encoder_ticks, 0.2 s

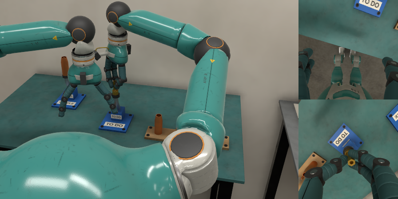R joints 131 52 -75 82 -74 95 -150, 562 -68 995, 6 7 -100, 85 51 9, 0, tips 0 -8 144, 12 8 146, -12 7 146. L joints 133 47 -69 106 -68 98 2, 409 5 993, 0 0 -100, 0 -100 0, 126, tips 0 75 145, 12 -74 147, -12 -74 147. Torso joints 360. Base. Camera -417 -122 1502, 86 -5 -50, -5 -100 1
3539,2636,1191,2986,1201,3127,347,0,0,-8,144,12,8,146,-12,7,146,3561,2579,1262,3251,1274,3158,2065,126,0,75,145,12,-74,147,-12,-74,147,360,0,0,2048

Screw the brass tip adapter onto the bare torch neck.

3557,2616,1166,2966,1205,3142,595,0,0,0,140,12,0,143,-12,0,143,3562,2578,1262,3250,1274,3158,2065,126,0,75,145,12,-74,147,-12,-74,147,360,0,0,2048
